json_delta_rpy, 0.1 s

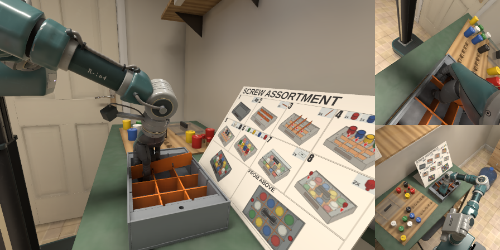R 368 -444 907, -3 -22 -98, -7 97 -22, 13, tips 15 32 124, 24 61 125, 6 60 125, -11 40 66, -22 39 60. Base. Camera 284 -881 1162, 42 88 -25, 91 -42 3

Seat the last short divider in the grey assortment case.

{"arm": {"grip": 0.07, "thumb": {"thumb_x": 0.0, "thumb_y": 2.1, "thumb_z": 0.0}, "index": {"index_x": 0.0, "index_y": -1.5, "index_z": 0.0}, "middle": {"middle_x": 0.2, "middle_y": -3.5, "middle_z": -0.5}, "ring": {"ring_x": 1.1, "ring_y": 0.9, "ring_z": 0.0}}}
